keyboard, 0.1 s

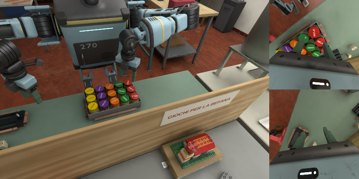R -396 476 394, 0 100 -1, 91 0 -41, 61. L -10 504 580, 0 100 0, 91 0 -41, 60. Base. Camera 631, 4 72 70, 100 -6 0

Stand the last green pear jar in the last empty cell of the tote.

L> d20 r9
